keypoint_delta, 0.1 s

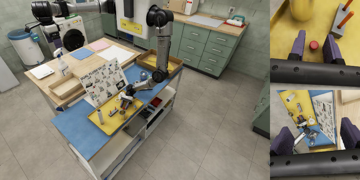R -461 391 800, 0 100 -5, -71 4 70, 94. L -97 981 812, -38 44 -82, -91 0 42, 37. Base. Camera 1012, 0 69 72, 100 0 0

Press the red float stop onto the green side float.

R500500500 L501500500533500484466500515
